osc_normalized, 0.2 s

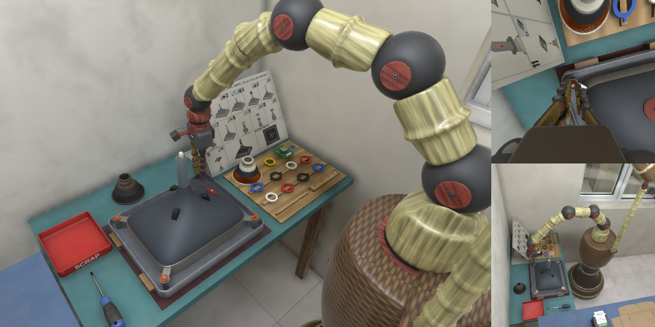R 721 -23 70, 0 0 -100, -92 38 0, 8. Base. Camera 81 609 834, 45 -63 -63, -79 -61 5

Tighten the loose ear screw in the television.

[0.011, -0.009, -0.001, 0.015, 0.005, -0.700, 1.00, 0.000, 0.000, 0.000]
